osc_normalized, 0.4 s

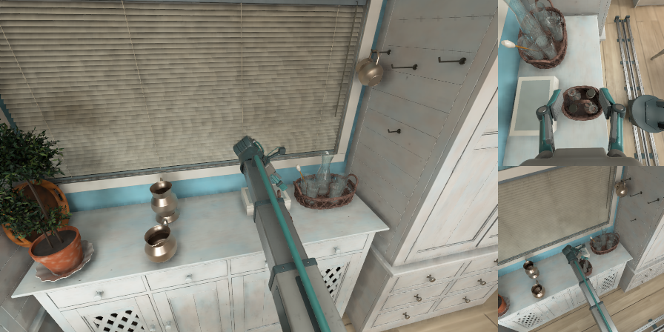R 821 -6 269, 10 -64 -76, -99 -17 0, 62. Base. Head -3 31. Camera 45 165 816, 86 -4 -51, -5 -100 0

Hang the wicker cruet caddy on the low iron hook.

[-0.005, 0.008, -0.281, 0.006, 0.001, -0.002, -0.03, 0.000, 0.000, 0.000, 0.000, 0.000]
